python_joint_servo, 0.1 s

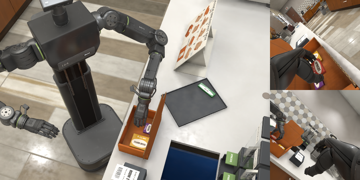R joints 106 116 -132 138 150 -12 -89, 365 -262 1152, 50 41 -76, 59 49 65, 62, tips 13 2 105, 18 76 105, 4 77 105, -10 77 102, -23 78 91. L joints 24 49 -47 114 53 -54 -4, 439 141 972, -1 0 -100, -63 78 0, 45, tips 13 -11 104, 18 -68 105, 3 -69 105, -10 -63 102, -23 -64 92. Torso joints 891. Base. Camera 1073 -237 2323, -49 28 -83, 54 84 -3
right.servo_j([1.855, 2.032, -2.303, 2.410, 2.623, -0.212, -1.549])
right.gripper.move(0.062)
right.move_thumb(0.013, 0.002, 0.105)
right.move_index(0.018, 0.076, 0.105)
right.move_middle(0.004, 0.077, 0.105)
right.move_ring(-0.010, 0.077, 0.102)
right.move_little(-0.023, 0.078, 0.091)
left.servo_j([0.418, 0.859, -0.829, 1.985, 0.918, -0.950, -0.063])
left.gripper.move(0.045)
left.move_thumb(0.013, -0.011, 0.104)
left.move_index(0.018, -0.068, 0.105)
left.move_middle(0.003, -0.069, 0.105)
left.move_ring(-0.010, -0.063, 0.102)
left.move_little(-0.023, -0.064, 0.092)
torso.move(0.891)
base.move(0.000, 0.000, 0.000)

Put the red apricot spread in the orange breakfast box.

right.servo_j([1.857, 2.031, -2.305, 2.408, 2.624, -0.213, -1.549])
right.move_ring(-0.010, 0.078, 0.102)
left.servo_j([0.375, 0.823, -0.857, 1.897, 0.876, -0.865, -0.107])
left.gripper.move(0.031)
left.move_thumb(0.014, -0.024, 0.102)
left.move_index(0.018, -0.060, 0.104)
left.move_middle(0.003, -0.063, 0.104)
left.move_little(-0.023, -0.065, 0.092)
